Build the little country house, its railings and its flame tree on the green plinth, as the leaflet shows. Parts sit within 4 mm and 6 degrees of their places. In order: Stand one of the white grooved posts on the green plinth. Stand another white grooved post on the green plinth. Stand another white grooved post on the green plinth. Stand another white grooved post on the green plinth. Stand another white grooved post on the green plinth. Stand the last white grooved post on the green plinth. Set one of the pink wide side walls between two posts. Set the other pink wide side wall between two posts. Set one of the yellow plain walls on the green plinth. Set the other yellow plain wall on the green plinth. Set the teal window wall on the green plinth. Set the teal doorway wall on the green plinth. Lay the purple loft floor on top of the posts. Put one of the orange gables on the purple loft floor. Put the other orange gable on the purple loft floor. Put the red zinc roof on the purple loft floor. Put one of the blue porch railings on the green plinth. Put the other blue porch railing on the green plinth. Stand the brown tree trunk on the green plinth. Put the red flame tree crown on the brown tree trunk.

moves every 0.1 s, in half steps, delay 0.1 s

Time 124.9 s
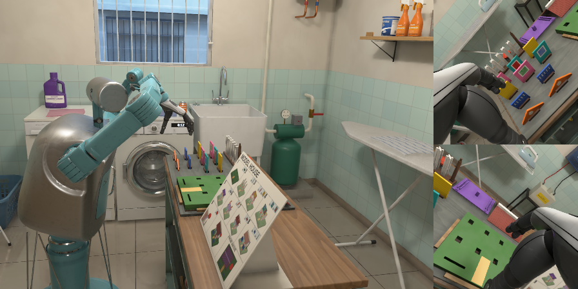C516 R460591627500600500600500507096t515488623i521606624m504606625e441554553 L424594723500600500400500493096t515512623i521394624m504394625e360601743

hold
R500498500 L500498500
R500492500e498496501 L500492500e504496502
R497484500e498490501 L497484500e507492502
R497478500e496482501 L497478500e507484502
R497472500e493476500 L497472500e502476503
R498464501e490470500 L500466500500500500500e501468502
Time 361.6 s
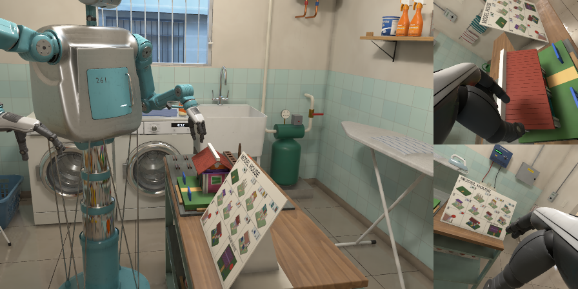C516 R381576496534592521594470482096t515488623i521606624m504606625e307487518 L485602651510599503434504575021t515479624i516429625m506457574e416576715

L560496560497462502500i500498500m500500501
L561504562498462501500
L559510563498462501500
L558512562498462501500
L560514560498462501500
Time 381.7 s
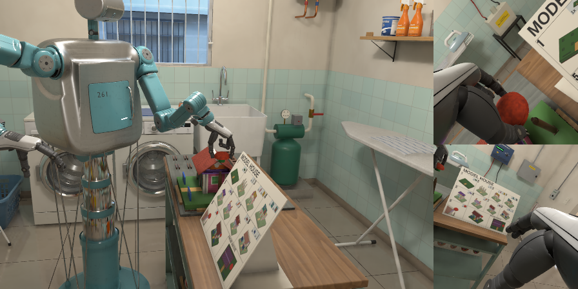C516 R381589496533592521594470482096t515488623i521606624m504606625e308499517 L506605591501600501400501496033t515485624i516417626m506455563e448584649

L500534500498502501500
L500514500
hold
hold
L500504503
L498510504e507500510
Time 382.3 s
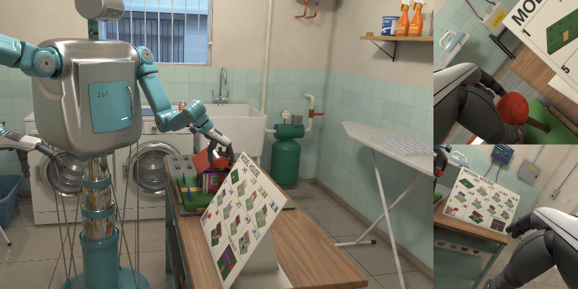C516 R381589496533592521594470482096t515488623i521606624m504606625e308499517 L506611590500600500400500497033t515485624i516417626m506455563e448585651

L500512503e511498512
L501508502e512498509
L500508500e506498505
L500508500
L498506501
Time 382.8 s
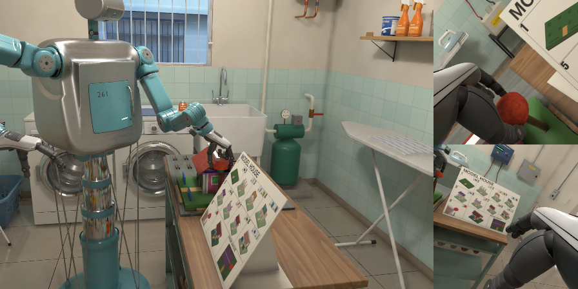C516 R381589496534592521594470482096t515488623i521606624m504606625e308499517 L506614591501600500400501497033t515485624i516417626m506455563e450585654

hold
L500500500
hold
Lt502487498
L500504500
L500510500e509498506
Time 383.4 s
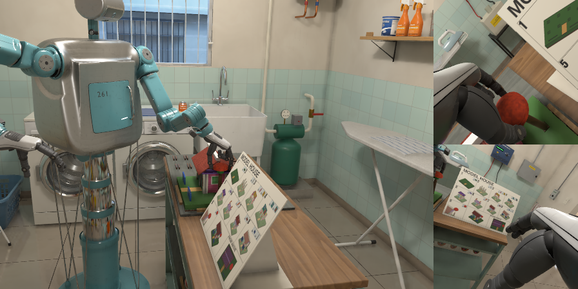C516 R381589496533592521594470482096t515488623i521606624m504606625e308499517 L506615591500600500400500497033t516485624i516417626m506455563e450585654

L500510500e513498508
L502506499e512496506
L500504500
hold
hold
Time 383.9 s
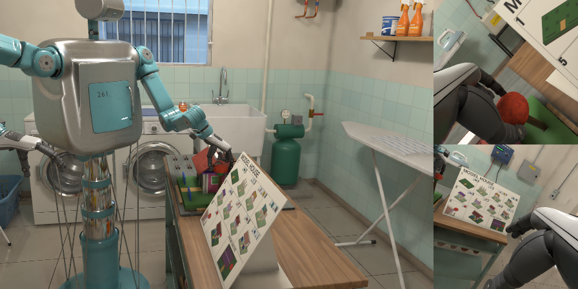C516 R381589496534592521594470482096t515488623i521606624m504606625e308499517 L506617591501600500400501497033t516485624i516417626m506455563e452585656

hold
Lt500490499i501510499
Lt500497500i500503500
Lt500501500i500499500
Lt500501500i500499500
Lt500502500i500498500
Lt500502500i500498500
Lt500508500i500494500m500500502
Lt500510500i500493500m500501505
Li500496500m500500506
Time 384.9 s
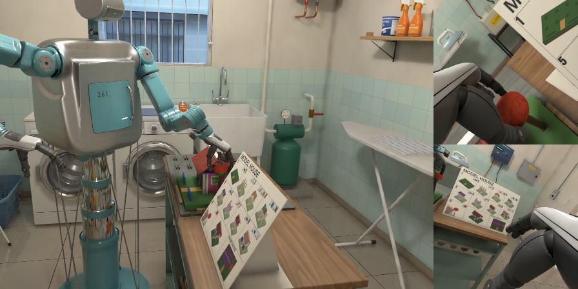C516 R381589496533592521594470482096t515488623i521606624m504606625e308499517 L506617591500600500400500497042t516491624i515411626m506455564e452585656

Lt499504500m500500506
Li500501500m500500506
Lm500501505
L500498500
hold
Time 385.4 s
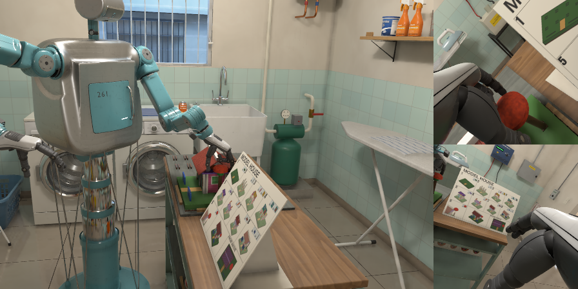C516 R381589496533592521594470482096t515488623i521606624m504606625e308499517 L506617591500600500400500497049t515497624i515409626m506456573e452585656

hold
hold
Le515494506
L502498499e539482519
Le555470524
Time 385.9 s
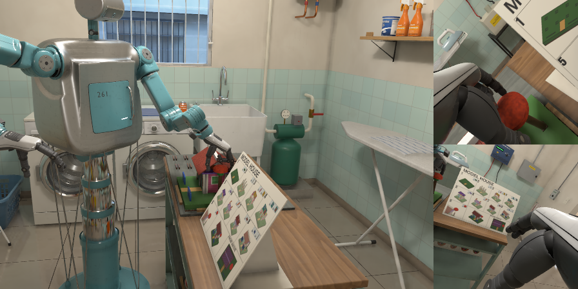C516 R381589496534592521594470482096t515488623i521606624m504606625e308499517 L506616590501600500400501497049t515497624i515409626m506457574e455583657

Le558464524
Le555460521
Le553456518
Le550452513
L500500500e546450508
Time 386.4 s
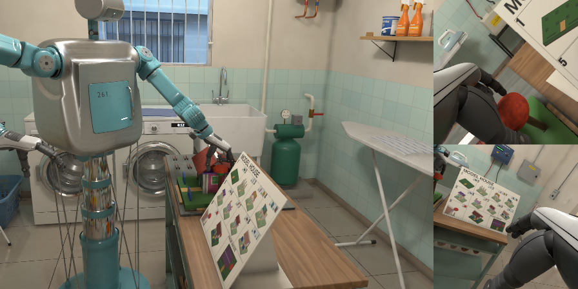C516 R381589496534592521594470482096t515488623i521606624m504606625e308499517 L506616591501600500400501497049t515497624i515409626m506457574e467575662

Le544446505
Le540444500
Le536444498
Le532442493
Le528440491
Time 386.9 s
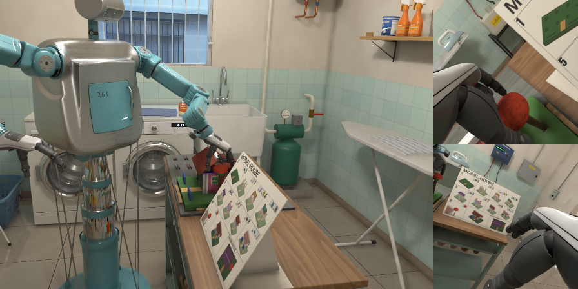C516 R381589496533592521594470482096t515488623i521606624m504606625e308499517 L506617591501600500400501497049t515497624i515409626m506457574e478560663

Le525440487
Le520440483
L499498498e516438478
L499498498e512436476
Le507438470
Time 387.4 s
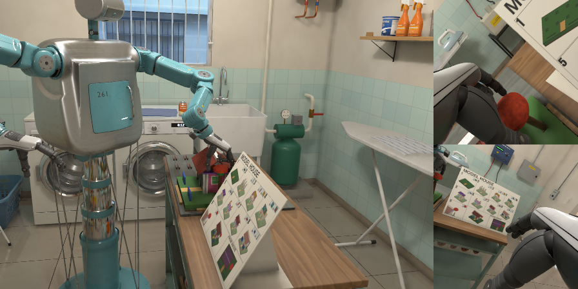C516 R381589496533592521594470482096t515488623i521606624m504606625e308499517 L506617591501600500400501497049t515497624i515409626m506457574e484544659

L500488500e506448481
L501472502e505464496
L498460501e506472508
L496452501e506472508
L478452507e507472512
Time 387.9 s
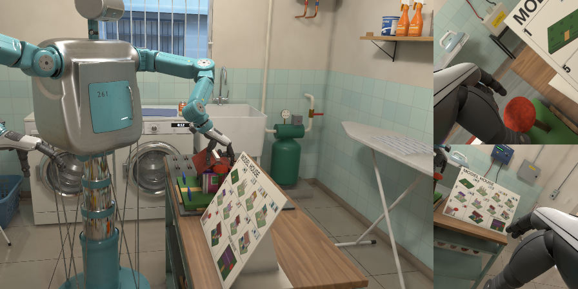C516 R381589496533592521594470482096t515488623i521606624m504606625e308499517 L505609591500600500400500497049t515497624i515409626m506457574e487530657

L454452514e506472515
L433454520e505474514
L419454525e503474508
L415456526e501478502
L416462525e499484496
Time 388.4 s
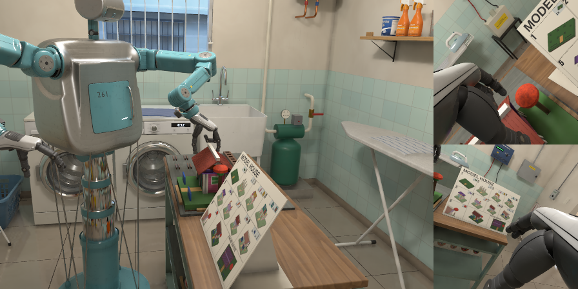C516 R381589496534592521594470482096t515488623i521606624m504606625e308499517 L488596596501600499400501497049t515497624i515409626m506457574e488523660

L430476520e497490490
L448488514
L472498509
L488502504
hold
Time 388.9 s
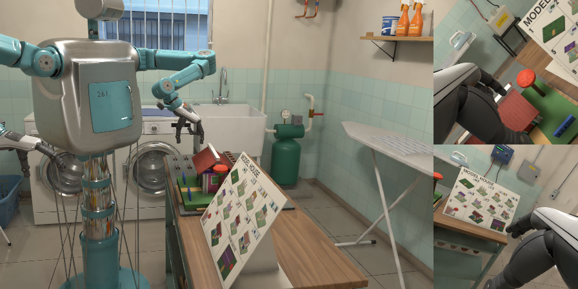C516 R381589496533592521594470482096t515488623i521606624m504606625e308499517 L476593600501600500400501497049t515497624i515409626m506457574e487522658

hold
hold
hold
hold
hold
